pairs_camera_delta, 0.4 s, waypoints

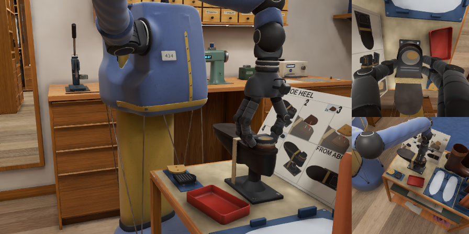R 231 54 886, -3 98 22, -94 5 -33, 56, tips 0 -41 177, 15 37 178, -15 37 178. Camera 416, 0 -98 -22

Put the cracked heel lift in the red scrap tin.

position x=+0 y=-4 z=-1 grip=-19 thumb thumb_x=+0 thumb_y=+37 thumb_z=-13 index index_x=+0 index_y=-26 index_z=-8 middle middle_x=+0 middle_y=-27 middle_z=-8
